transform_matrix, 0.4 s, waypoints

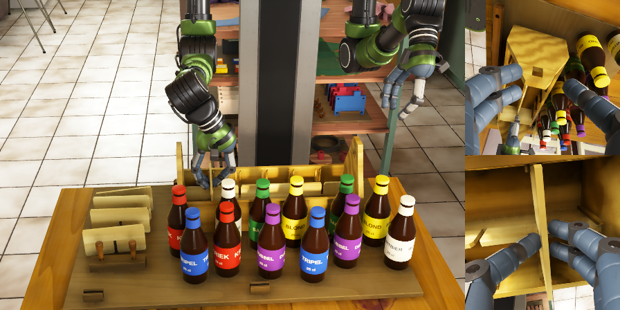R 523 -142 861, 2 -10 -99, 15 -98 10, 5, tips 0 -9 144, 12 14 147, -12 13 146. L 451 271 1033, 10 -29 -95, 94 34 0, 38, tips 0 28 145, 12 -27 146, -12 -27 146. Base. Camera 1645 1 1599, -86 -7 -51, -8 100 0
right matrix: 0.989 0.148 0.015 0.523 0.149 -0.984 -0.100 -0.142 0.000 0.101 -0.995 0.861; gripper: 0.005; thumb: 0.000 -0.009 0.144; index: 0.012 0.014 0.147; middle: -0.012 0.013 0.146
left matrix: -0.328 0.939 0.105 0.451 0.893 0.345 -0.290 0.271 -0.308 -0.001 -0.951 1.033; gripper: 0.038; thumb: 0.000 0.028 0.145; index: 0.012 -0.027 0.146; middle: -0.012 -0.027 0.146
base: 0.000 0.000 0.000

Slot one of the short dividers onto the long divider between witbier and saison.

right matrix: 0.989 0.148 0.013 0.522 0.148 -0.983 -0.104 -0.143 -0.002 0.105 -0.994 0.851; gripper: 0.006; thumb: 0.000 -0.011 0.145; index: 0.012 0.013 0.147; middle: -0.012 0.014 0.146
left matrix: -0.328 0.939 0.104 0.451 0.893 0.345 -0.289 0.271 -0.307 -0.002 -0.952 1.033; gripper: 0.039; index: 0.012 -0.028 0.146; middle: -0.012 -0.028 0.146
